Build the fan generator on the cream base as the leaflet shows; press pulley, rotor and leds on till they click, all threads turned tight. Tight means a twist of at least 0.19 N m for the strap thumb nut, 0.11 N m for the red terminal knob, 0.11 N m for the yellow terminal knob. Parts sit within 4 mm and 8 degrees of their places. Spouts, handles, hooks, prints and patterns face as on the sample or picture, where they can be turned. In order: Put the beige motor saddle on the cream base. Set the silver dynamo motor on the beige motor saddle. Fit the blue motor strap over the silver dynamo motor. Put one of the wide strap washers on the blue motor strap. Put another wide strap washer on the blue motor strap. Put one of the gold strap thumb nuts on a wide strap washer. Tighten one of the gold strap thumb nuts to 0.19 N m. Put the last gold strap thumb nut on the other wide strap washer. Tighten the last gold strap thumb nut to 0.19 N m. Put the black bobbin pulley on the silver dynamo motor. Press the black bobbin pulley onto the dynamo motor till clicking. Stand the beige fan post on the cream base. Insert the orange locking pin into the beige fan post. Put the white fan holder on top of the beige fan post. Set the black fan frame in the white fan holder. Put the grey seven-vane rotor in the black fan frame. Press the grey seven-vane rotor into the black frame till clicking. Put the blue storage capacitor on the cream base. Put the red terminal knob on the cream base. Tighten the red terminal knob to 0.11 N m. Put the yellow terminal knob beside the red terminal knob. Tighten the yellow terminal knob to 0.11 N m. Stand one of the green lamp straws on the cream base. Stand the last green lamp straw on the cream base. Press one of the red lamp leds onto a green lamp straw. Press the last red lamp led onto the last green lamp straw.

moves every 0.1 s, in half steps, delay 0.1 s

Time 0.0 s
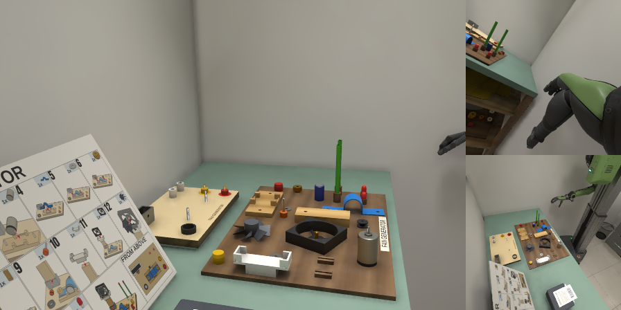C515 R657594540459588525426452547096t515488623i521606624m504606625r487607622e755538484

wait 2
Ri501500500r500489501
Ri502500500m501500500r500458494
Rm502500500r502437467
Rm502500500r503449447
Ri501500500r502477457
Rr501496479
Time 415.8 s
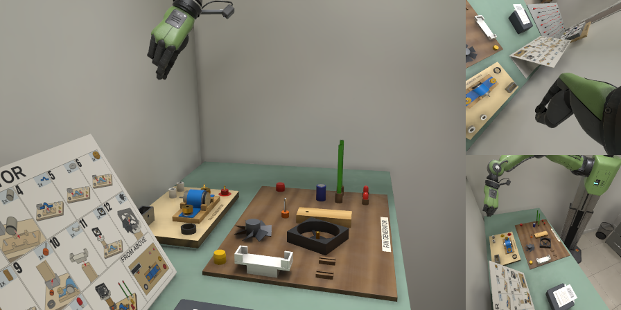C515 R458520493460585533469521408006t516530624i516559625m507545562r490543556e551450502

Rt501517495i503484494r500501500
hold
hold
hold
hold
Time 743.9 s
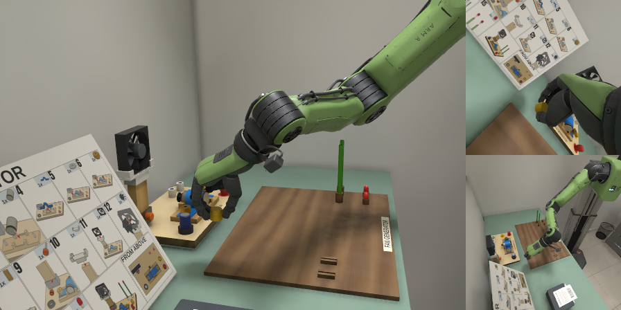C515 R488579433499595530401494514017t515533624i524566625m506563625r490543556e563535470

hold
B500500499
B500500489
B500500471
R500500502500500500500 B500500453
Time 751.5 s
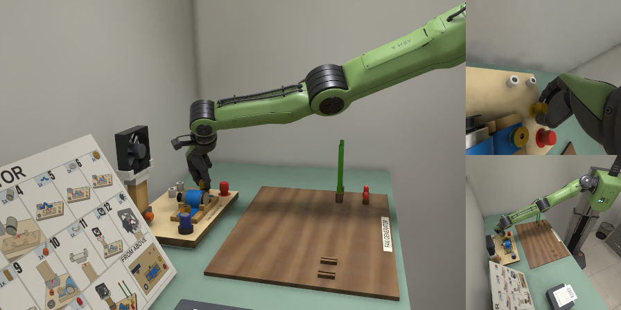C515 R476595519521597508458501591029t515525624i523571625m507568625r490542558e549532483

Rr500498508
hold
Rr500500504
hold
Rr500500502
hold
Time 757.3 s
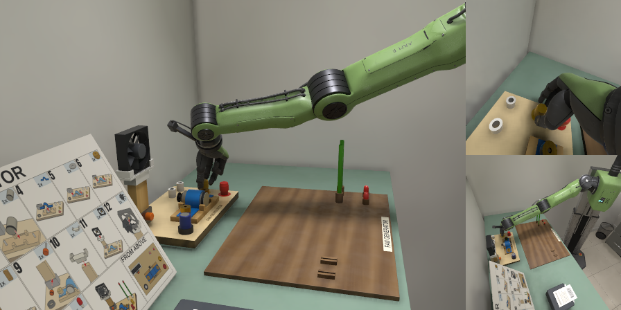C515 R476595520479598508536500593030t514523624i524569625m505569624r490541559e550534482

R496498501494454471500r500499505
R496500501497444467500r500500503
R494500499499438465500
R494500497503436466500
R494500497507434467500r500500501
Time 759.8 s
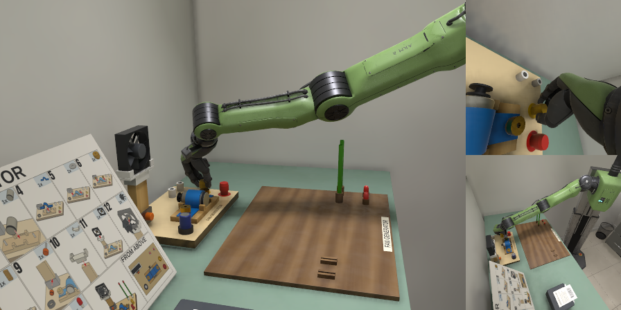C515 R476595519524596515447499585017t514530624i524562625m506561625r490540562e551534484

R505496505486562528500r500500497
R506496503490562531500
R506496503496562532500r500501497
R506496501498564532500
R506498499501562535500
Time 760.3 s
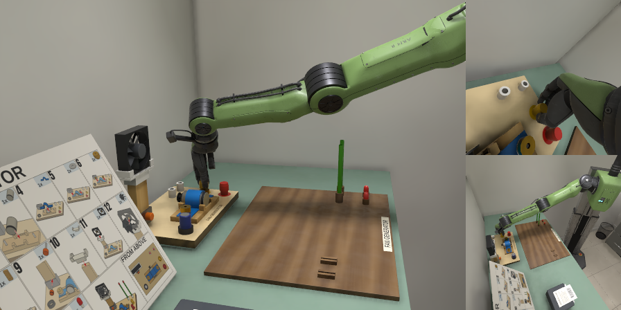C515 R476595520500600500500500600016t514530624i524562625m506560625r490541558e548531482

R506498499505558535500r500501498
R506498497508550531500
R505500497508540527500
R504500499507530523500t504518494r500502499
R502498498505522519500
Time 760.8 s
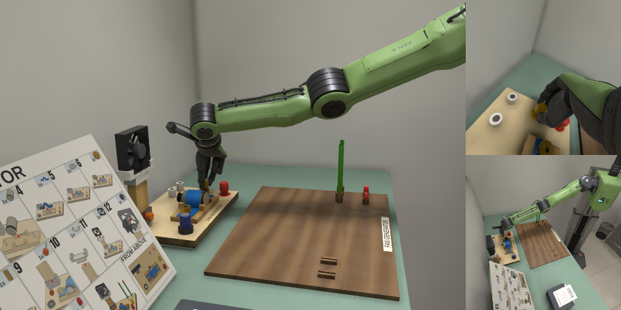C515 R476595519478597509538500592016t514530624i524562625m505560624r490542556e551535483

R502498500505512511500
R500498500
hold
hold
Rt502509498i499496499m500497499
R500498500500498500500t499500500i500499500m500499500
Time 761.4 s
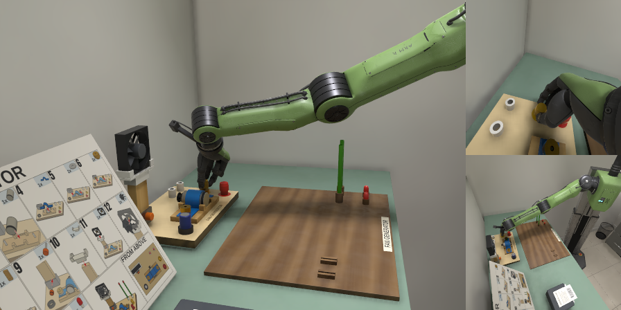C515 R477595519472595513545500589016t514530624i524562625m505560625r490544555e551536483

Rt500498500i500501500m500502500
R500498500498498498500t500498500i500503500m500503500
R498498500497494495500t501497500i500504500m500504500
R498500500495490491500t501495500i500506500m500507500r500499503
R498500502494482485500t501496500m500507501r500497506
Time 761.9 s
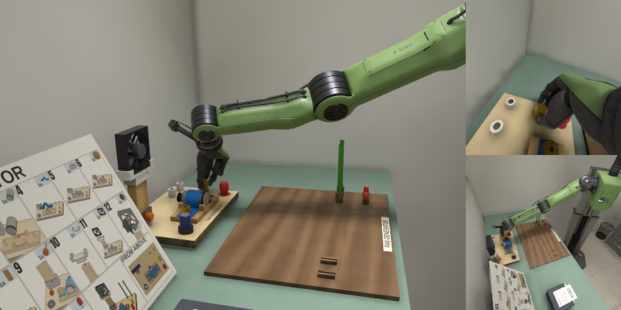C515 R476595519475596511541500591026t514525624i524567625m505565625r490543556e551535483

R498498502493474481500t501498500i499503500m501505501r500497506
R496498501493464475500r500498506
R496498501494454471500r500499505
R494498501497444467500i500501500
R494500501499440467500m500501500r500500502
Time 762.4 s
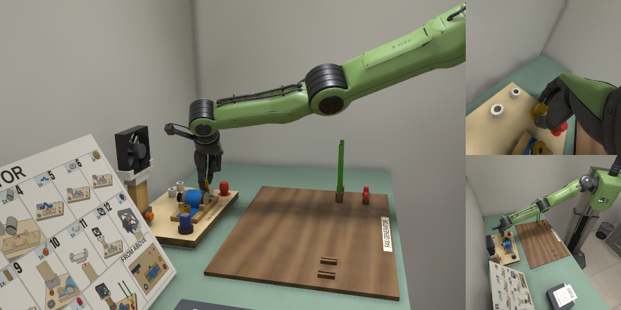C515 R476594520500600500502500600032t515523624i524570625m506570626r490540565e548531482

R494502499503436466500
R494500497507434467500
R495500495511432467500
R495500495515432468500
R497502494518434470500
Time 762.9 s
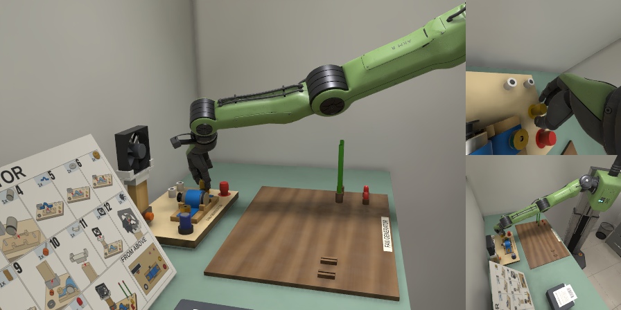C515 R476594519523596514450500587032t515523624i524570625m506571626r490540566e550534484

R497502492520436473500
R499504494519446478500
R499502494518456484500
R501502496514468490500
R501500496511476491500t500504500i500496500m500495500
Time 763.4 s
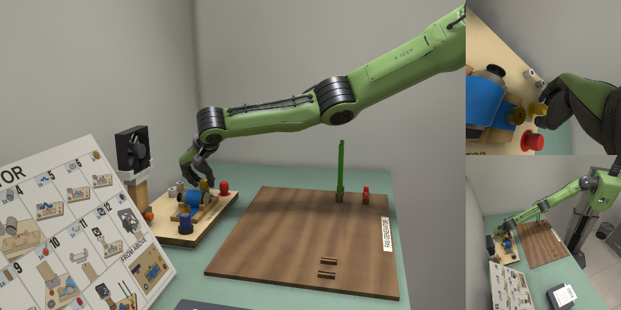C515 R476595519528587541417500556032t515523624i524570625m506571626r490540566e556540489

Rt500505500i500495500m500494500
Rt500505500i500495500
Rt500504500i500495500m500494500
R500500500498502502500t500504500i500495500m500494500
R500500500495508503500t500499500i500494500m500494500
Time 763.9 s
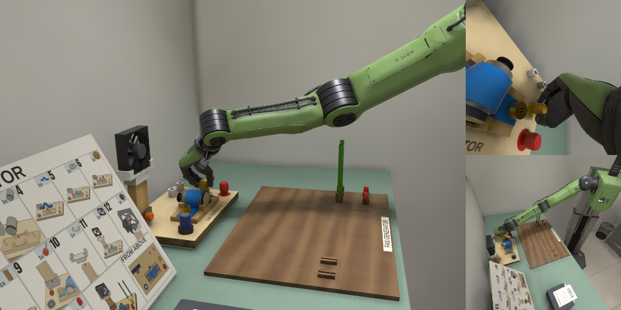C515 R476595519527586544415500552020t515528625i524564626m506563626r490540566e557540490

R500500502493516505500t501506498i500497499m500497498
R502500502489526509500t502514496i499495498m500495497r500500497
R502500502486534512500t502520494i498493497m499493496
R501498504481544518500r500500497
R501498506481552522500i499491497m499491496r500500497
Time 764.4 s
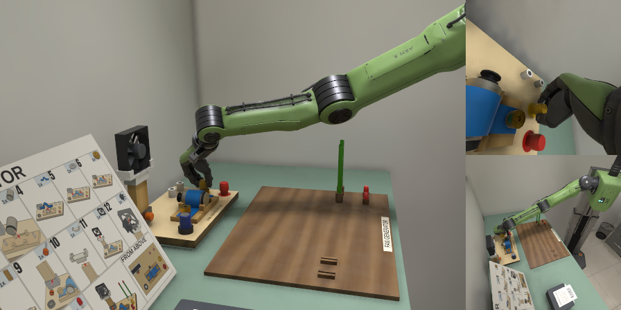C515 R476595519528592527431499572017t514530624i523563625m506562625r490540563e553537486

R503496506480558525500i499491497
R505496505484562528500r500500497
R505498505488564529500
R506498503490562531500t503518494m500492497r500501497e491488493
R506498503494562531500
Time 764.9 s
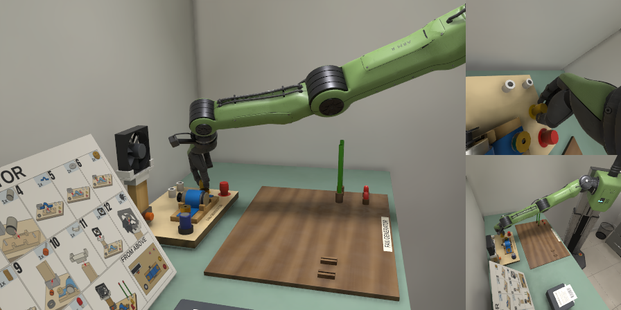C515 R476595519512599503478500598017t514530624i524562625m506561624r490540559e549532483

R508498501497562534500
R508500499501562533500r500501498
R506500499503558533500
R506500499506550531500
R504500499508540529500m500493498r499501499
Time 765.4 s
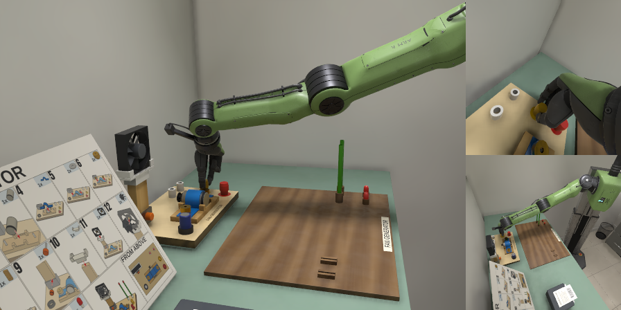C515 R476595519484599505529500596016t515530624i524562625m506561624r490542556e549533482

R504500499509530523500
R502500498507522519500
R502498500505512511500
R500498500
hold
